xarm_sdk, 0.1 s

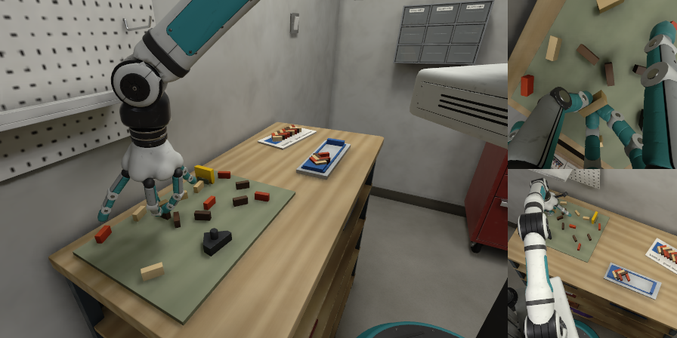R 229 691 900, 14 9 -99, -84 -52 -16, 10, tips 0 -13 147, 98 -32 141, 7 10 147, -8 11 147, -96 -31 142. Base. Camera -266 584 1207, 88 -16 -45, -20 -98 -3
arm.set_servo_cartesian([228.9, 691.2, 900.2, -170.7, 0.1, -58.2])
arm.set_gripper_position(53)
arm.move_thumb(0.0, -13.4, 146.7)
arm.move_index(98.1, -31.9, 141.2)
arm.move_middle(7.0, 10.2, 147.0)
arm.move_ring(-7.5, 10.7, 146.7)
arm.move_little(-96.3, -31.3, 141.7)
base.move(0.0, 0.0, 0.0)

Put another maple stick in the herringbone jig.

arm.set_servo_cartesian([261.0, 638.3, 906.5, -171.8, 0.0, -71.0])
arm.set_gripper_position(0)
arm.move_thumb(0.0, -7.4, 143.5)
arm.move_index(103.1, -33.9, 137.1)
arm.move_middle(4.5, 5.3, 144.2)
arm.move_ring(-5.4, 6.8, 144.0)
arm.move_little(-94.4, -31.1, 142.7)
base.move(-0.2, 0.2, 0.0)
